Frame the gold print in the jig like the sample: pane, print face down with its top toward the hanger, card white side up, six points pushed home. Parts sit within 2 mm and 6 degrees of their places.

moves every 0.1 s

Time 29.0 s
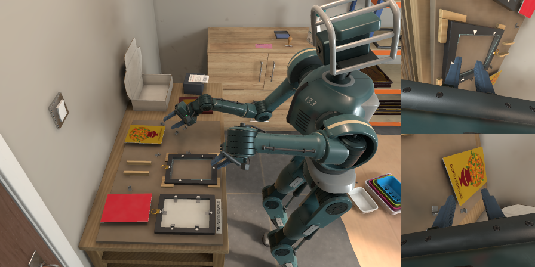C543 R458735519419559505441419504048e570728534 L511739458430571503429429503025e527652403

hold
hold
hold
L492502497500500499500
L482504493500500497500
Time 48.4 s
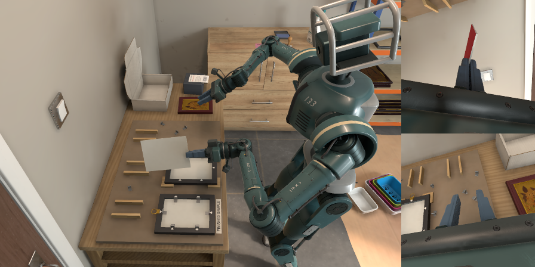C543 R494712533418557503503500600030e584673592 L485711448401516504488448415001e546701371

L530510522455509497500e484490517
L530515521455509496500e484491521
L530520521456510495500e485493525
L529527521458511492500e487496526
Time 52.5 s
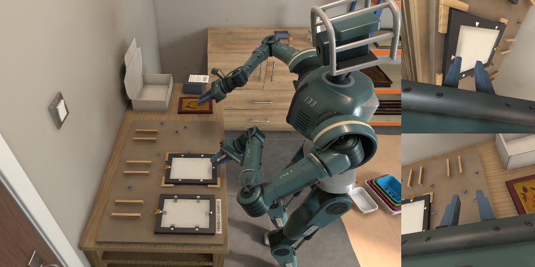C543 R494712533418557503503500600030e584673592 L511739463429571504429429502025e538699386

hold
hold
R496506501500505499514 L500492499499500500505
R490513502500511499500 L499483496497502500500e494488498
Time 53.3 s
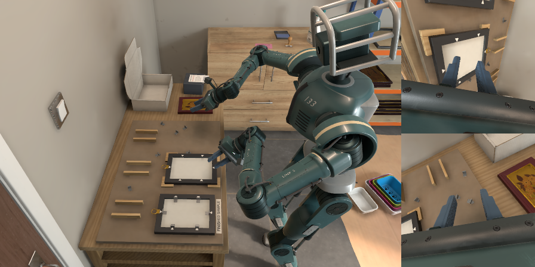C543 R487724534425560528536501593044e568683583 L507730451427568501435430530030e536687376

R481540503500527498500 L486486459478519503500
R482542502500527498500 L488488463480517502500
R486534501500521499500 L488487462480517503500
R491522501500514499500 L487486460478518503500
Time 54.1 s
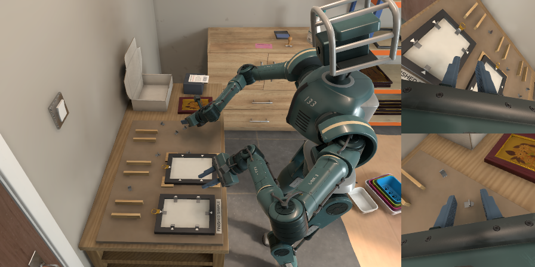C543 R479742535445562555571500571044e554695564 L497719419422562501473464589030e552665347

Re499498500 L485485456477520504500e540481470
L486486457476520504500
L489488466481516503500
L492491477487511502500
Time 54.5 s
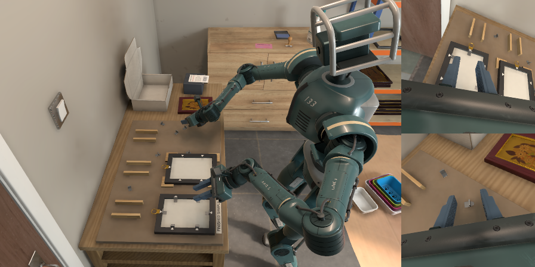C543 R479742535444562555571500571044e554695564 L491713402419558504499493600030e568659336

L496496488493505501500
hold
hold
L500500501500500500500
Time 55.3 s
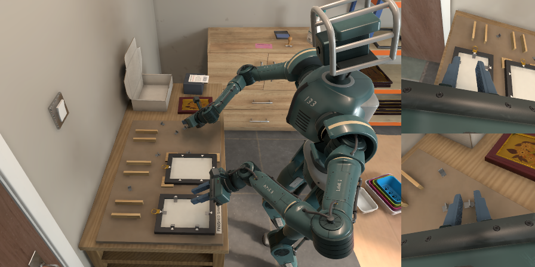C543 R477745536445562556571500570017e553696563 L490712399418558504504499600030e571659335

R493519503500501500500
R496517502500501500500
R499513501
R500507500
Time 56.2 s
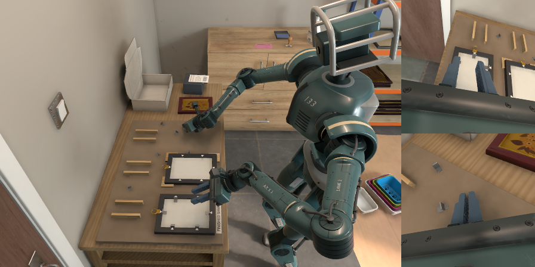C543 R476752537446562557572499569003e553698561 L490712399418558504504499600030e571659335

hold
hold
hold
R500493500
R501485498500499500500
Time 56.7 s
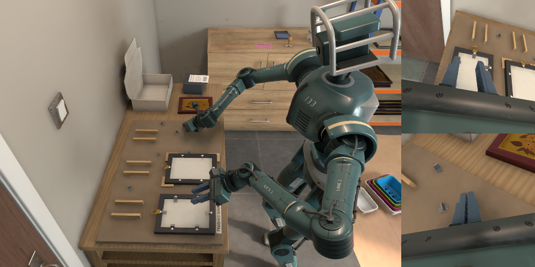C543 R476750536445562557572500570002e553698561 L490712399418558504504499600030e571659335

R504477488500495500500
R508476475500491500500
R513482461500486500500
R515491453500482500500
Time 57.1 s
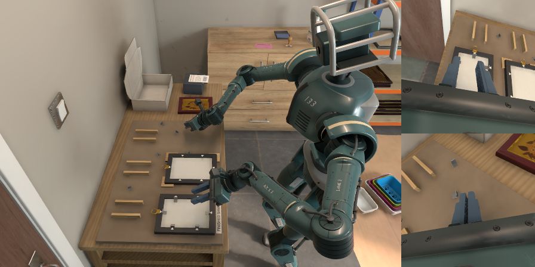C543 R480742525437562548560500580003e553696562 L490712399418558504504499600030e571659335

R514497456500483500500e496499496
R512499462500486500500
R513500461500485500500
R515501455500483500500
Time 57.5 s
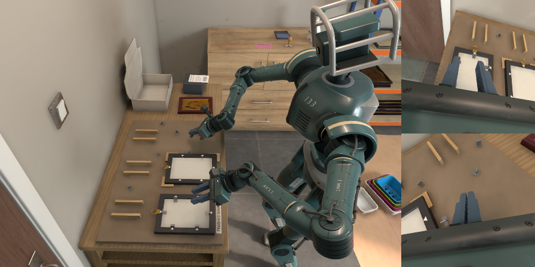C543 R486742507428562532541500591002e551696560 L490712399418558504504499600030e571659335

R518503449500481500500
R519504446500480499500
R519505447500480500500
R517505451499482500500
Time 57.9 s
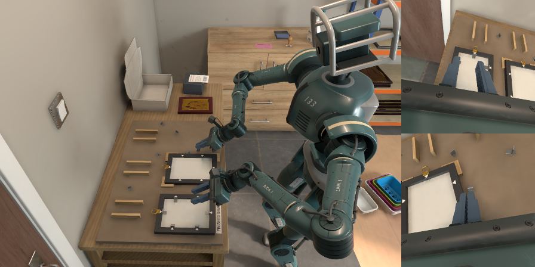C543 R493743486422561511514500599002e549699554 L490712399418558504504499600030e571659335

R513505463499486500500
R508503476500491500500
R504501489500495500500
hold
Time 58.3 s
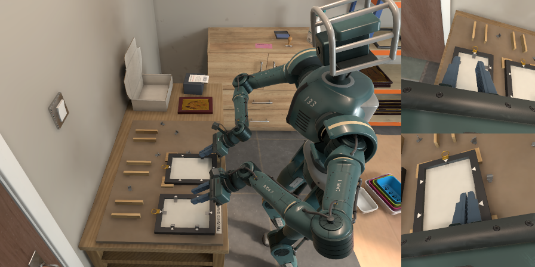C543 R496744477421562502502500600002e548700550 L490712399418558504504499600030e571659335

hold
hold
R499507500
R500513500
R500514500
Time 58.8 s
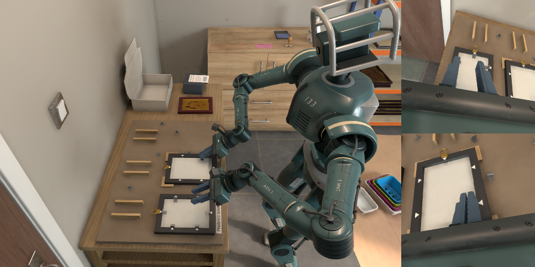C543 R496746477421562502502500600002e548701550 L490712399418558504504499600030e571659335

R500510501
R500505504501500500500
R500502506502501500500
R500502510505501499500
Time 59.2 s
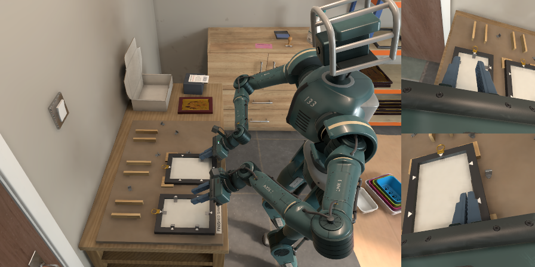C543 R496749478421561503503499600002e549702551 L490712399418558504504499600030e571659335

R500504513508502499500
R499506516510503499500
R499507519511504499500
R499507517509503499500
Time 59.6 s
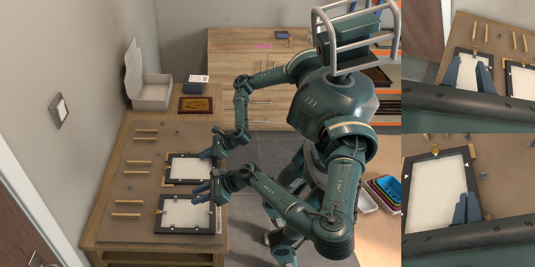C543 R496749480421561508503490599002e548701550 L491712399418558504504499600030e571659334

hold
hold
R499504507496502499500
R500501500489501499500
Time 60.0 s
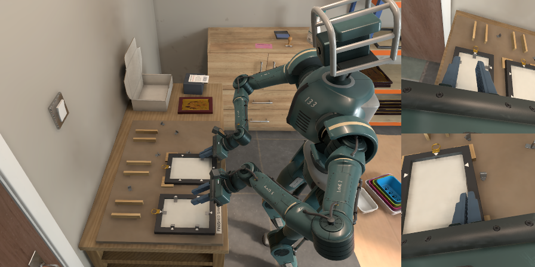C543 R496749480421561507502491600002e548701550 L490712399418558504504499600030e571659335

R500500498490500499500
R500500499496500499511
hold
hold
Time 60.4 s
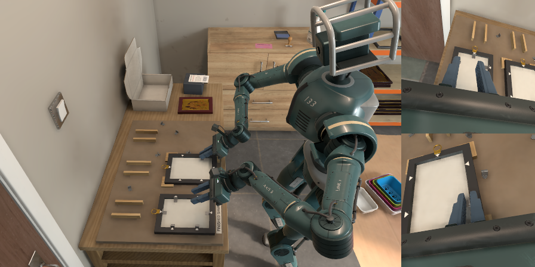C543 R496749480422562502502500600013e550701553 L490712399418558504504499600030e571659335

L500500500
R500498500
R500492500
R498486502500501500500
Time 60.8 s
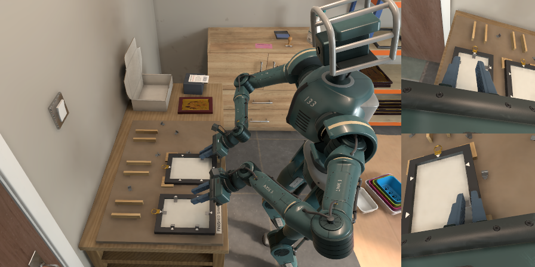C543 R496748480422562502502500600013e549701553 L490712399418558504504499600030e571659335

R490482516500506500500
R481482531500511500500
R474486544500515500500
R471492549500517500531e502488513
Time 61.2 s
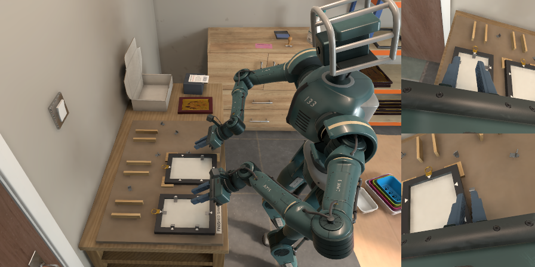C543 R490741491423562512516500599013e549697557 L490712399418558504504499600030e571659335

R471497549500518500500e501490510
R473499545500516500500
R478501538500514500500
R480501534500512501500
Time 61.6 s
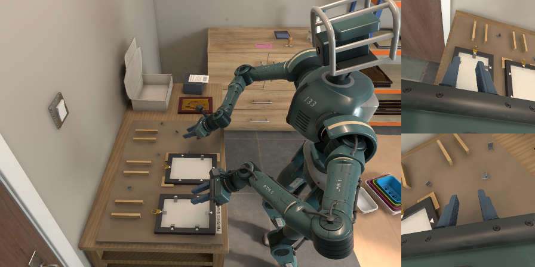C543 R478741510428562530538500593040e550694561 L490712399418558504504499600030e571659335

R479503536500513500500
R477505539500514500500
R481504532500512500500
R488503521500508500500
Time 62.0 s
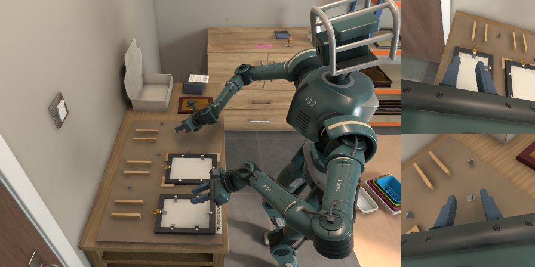C543 R470742524434562543554500584044e550693561 L490712399418558504504499600030e571659335

R495501510
hold
R500500500
hold
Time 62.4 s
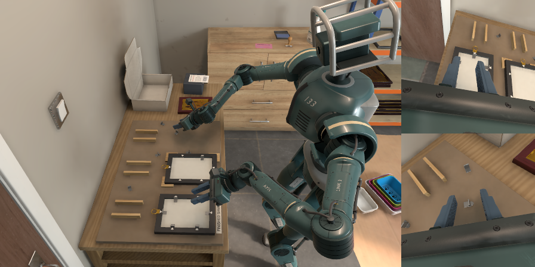C543 R468743527436562545557500582044e550693560 L490712399418558504504499600030e571659335

R499501500500500500470
R497505500
R495511501501501500500
R494517502
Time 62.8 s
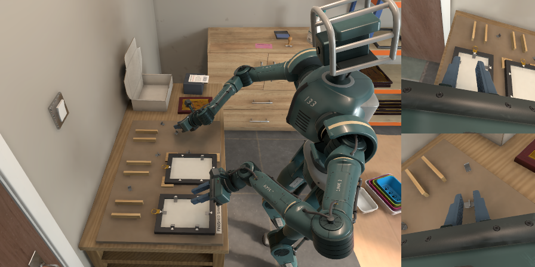C543 R467746527436562546558499582015e549694559 L490712399418558504504499600030e571659335

R493519502500501500500
R495517501
R498512500
R500507500
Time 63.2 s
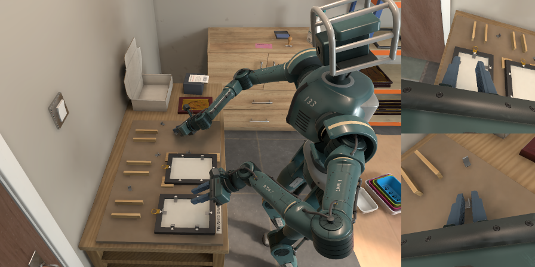C543 R465752528436562546558499581014e549697556 L490712399418558504504499600030e571659335

hold
hold
R500500500500500500486
hold
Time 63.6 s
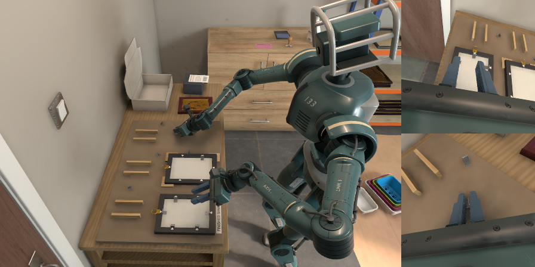C543 R465752528436562546558499581004e549697556 L490712399418558504504499600030e571659335

hold
hold
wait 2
R500493499
R500486497500499500500
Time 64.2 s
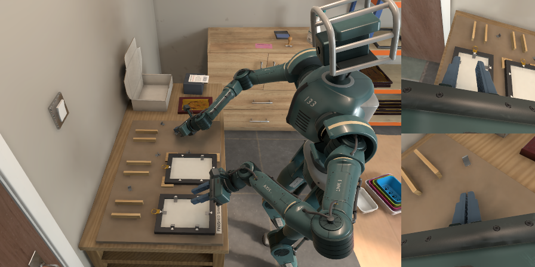C543 R465751527436562546558499581002e549697556 L490712399418558504504499600030e571659335

R502477487500496500500
R504474475500491500500
R506480462500487501500
R507491456500485500500
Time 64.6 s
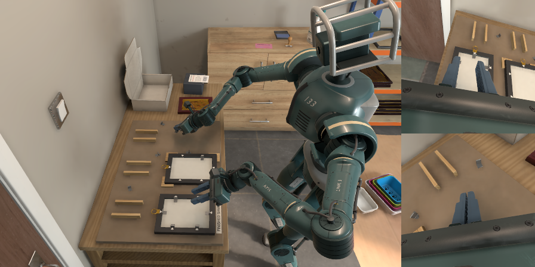C543 R467742518431562538548500587002e548694557 L490712399418558504504499600030e571659335

R506498458500486500500
R505499461500487500500
R507501457500485500500e494499490
R509503449500482500500
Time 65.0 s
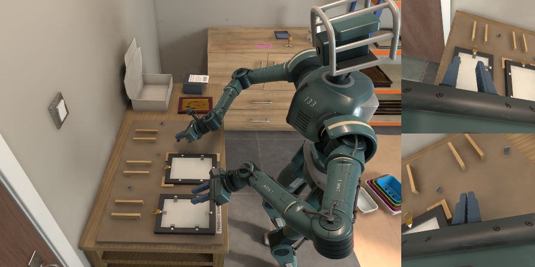C543 R470742501425562523530500596002e546694553 L490712399418558504504499600030e571659335

R510505446500481500500
R509507449500482500500
R507506462500487500500
R504504476499492500500
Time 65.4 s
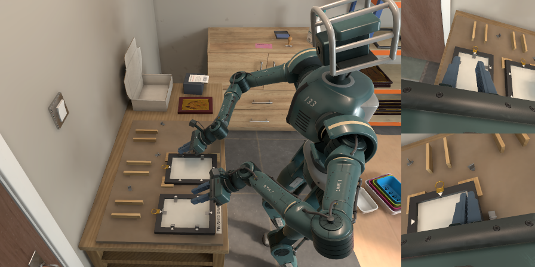C543 R473744480421562505506499600002e543696547 L490712399418558504504499600030e571659335

R502502489499496500500
hold
hold
hold
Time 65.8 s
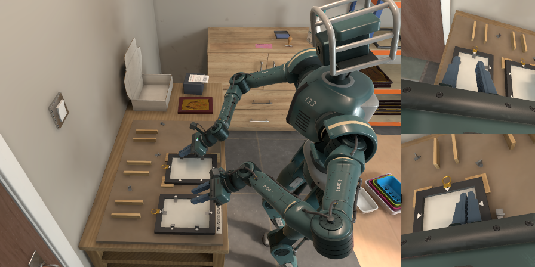C543 R474744478421562502502500600002e543696546 L490712399418558504504499600030e571659335

R500506500
R500512500
R501513501
R500509502
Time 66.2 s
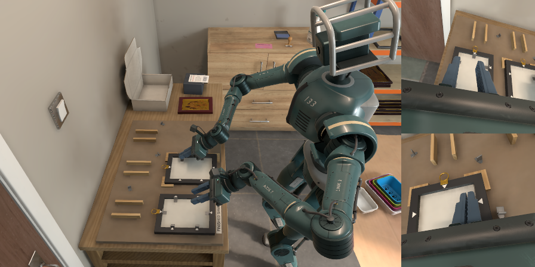C543 R474748478421562502503500600002e544698546 L490712399418558504504499600030e571659335

R500506503501500500500
R500503506503500500500
R500502510505501499500
R500504514508502499500
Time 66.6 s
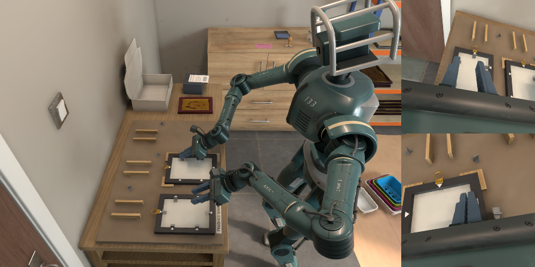C543 R474749480421562504503496600002e544698546 L490712399418558504504499600030e571659335

R499506517510503499500
R499507519511503499500
R498508518509503499500
R498508518506504499500
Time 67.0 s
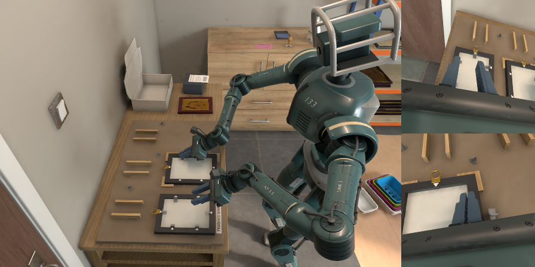C543 R474749481421560509502488599002e543697545 L491712398418558504504499600030e571659334

hold
hold
R499504508496502499500
R500501500488501499500
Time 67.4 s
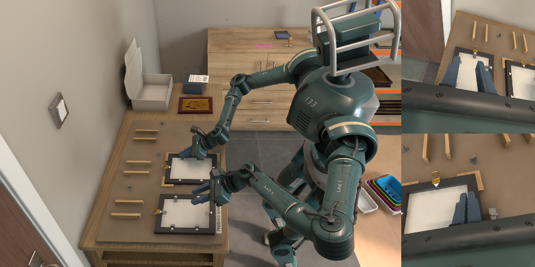C543 R474749481421561505502494600002e544697546 L490712399418558504504499600030e571659335

R500500498490500499500
R500500499496500499511
hold
hold
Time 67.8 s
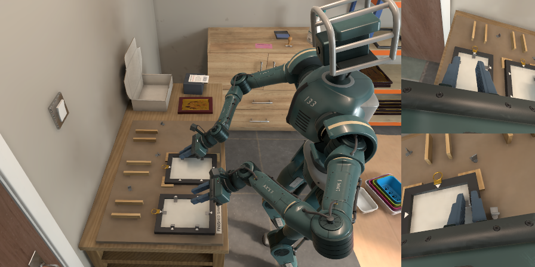C543 R474749481421562502502500600013e545698548 L490712399418558504504499600030e571659335

hold
R500498499
R500492499
R500485500
R500481501
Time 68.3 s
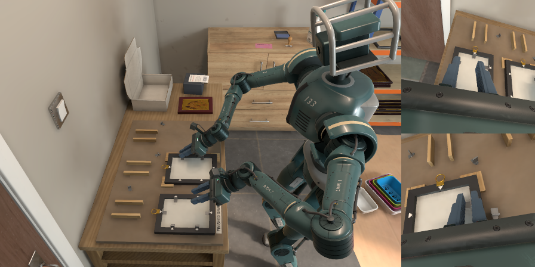C543 R474746480422562502502500600013e545697548 L490712399418558504504499600030e571659335

R500481500
R500488500
hold
hold
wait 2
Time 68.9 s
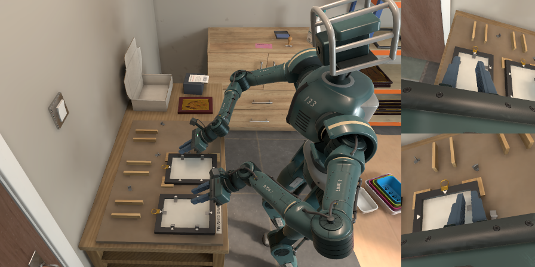C543 R474741480421562502502500600013e544694549 L490712399418558504504499600030e571659335

R500500501500501500500 B500499502
R501500502 B500498503
R501500503500501500500 B500497505
R501500504500501500500 B501497507
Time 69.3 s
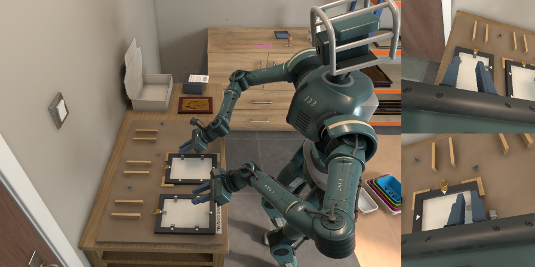C543 R474741481422562502503500600013e543695550 L491712399418558503503499600030e572659335

R502500505500502500500 B501496509
R502500505500502500500 B501495510
R503500506500502500500 B501495512
R503500507500503500500 B501494514
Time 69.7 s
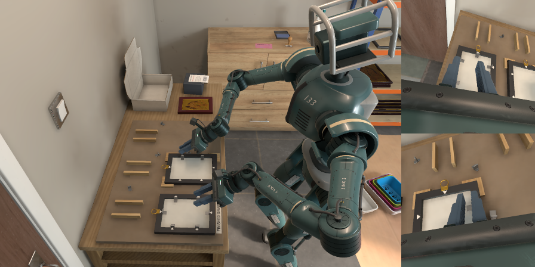C543 R474741481421562502502500600013e541695550 L493712397418558500500499600030e575659335

R503501508500503500500 B502493515
R503500509500504500500 B502492516
R504500510500504500500 B502492518
R504500510500504500500 B502491519
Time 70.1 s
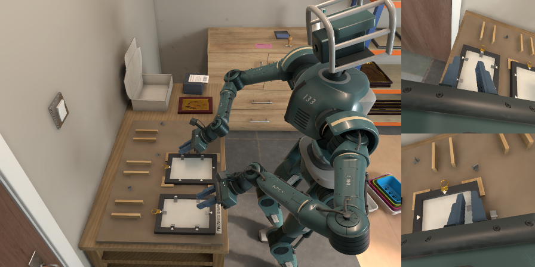C543 R474741480422562502503500600013e537695551 L495712394418558496495499600030e581659337

R505500511500504500500 B502491520
R504500512500504500500 B502490521
R505500512500504500500 B502490522
R505500512500505500500 B502489523
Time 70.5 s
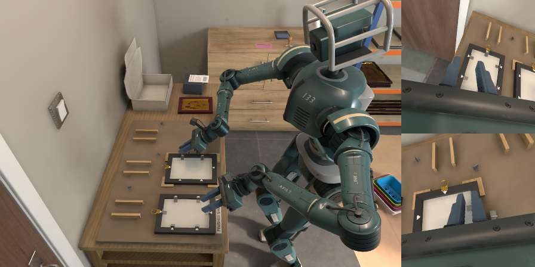C543 R474741481421562502503500600013e532695553 L499712391419558491489499599030e588659339

R505500512500505500500 B502489524
R505500512500505500500 B502488525
R506501514500505500500 B503488525
R506501514500505500500 B503488525
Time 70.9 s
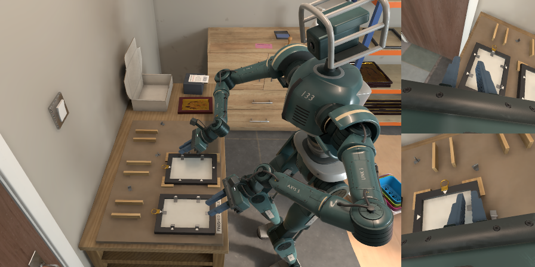C543 R474741481421562502503500600013e526696554 L503712387420558486482499598030e596659342

R505500513500505500500 B503489526
R505500513500505500500 B502488526
R506500513501505500500 B502488526
R506500514501505500500 B503488525
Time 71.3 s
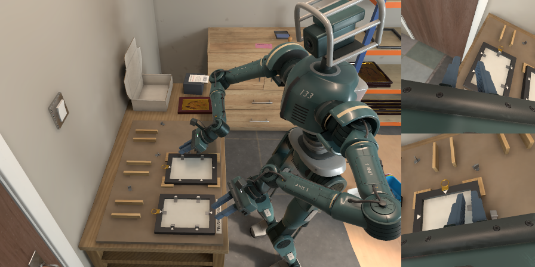C543 R474741480421562502502500600013e520697554 L509712384421558480475499597030e604659345

R505500513500505500500 B503489525
R505501513500505500500 B503489525
R505500513500505500500 B502489524
R505500513500505500500e500498504 B502489524
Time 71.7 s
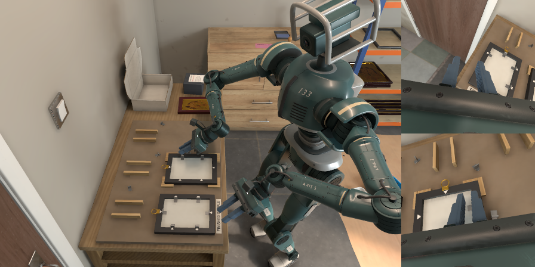C543 R474741480421562502502500600013e513697554 L513712381423558474468499595030e611659349

R505500512500505500500 B502489523
R505500511500505500500 B502489522
R505500511500504500500 B502490521
R504500511500504500500 B502491520
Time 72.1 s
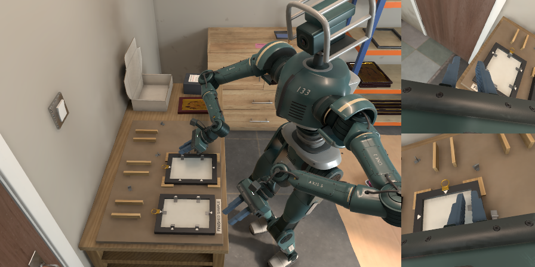C543 R474741480421562502502500600013e507697553 L518712379424558469462499592030e618659353

R504500510500504500500 B502491519
R504500508500503500500 B502492517
R503500508500503500500 B502492516
R503500508500503500500 B502493515
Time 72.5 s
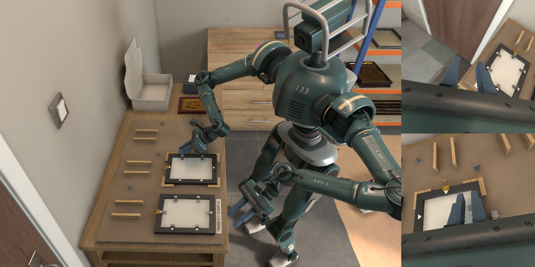C543 R474741480421562502502500600013e502697553 L521712377426558466457499590030e622659357

R503501507500503500500 B501494513
R502501506 B501495511
R502500505500502500500 B501495510
R502499504500502500500 B501496509
